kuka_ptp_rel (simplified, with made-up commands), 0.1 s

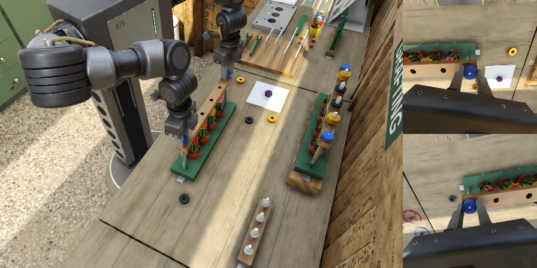R joints 119 24 -112 118 -69 19 166, 460 -171 188, 0 0 -100, -28 96 0, 29. L joints 118 25 -105 133 -71 17 -166, 393 162 188, 0 0 -100, 6 100 0, 28. Torso joints 709. Camera 818 -540 847, -38 49 -78, 79 61 0

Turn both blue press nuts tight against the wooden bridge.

R: PTP_REL {A1 -0.05, A2 0.03, A3 0.00, A4 -0.07, A5 -0.02, A6 -0.01, A7 -0.09}
R: GRIP(38.6)
L: PTP_REL {A1 -0.02, A2 -0.05, A3 -0.02, A4 -0.09, A5 -0.01, A6 0.01, A7 -0.05}
L: GRIP(38.6)
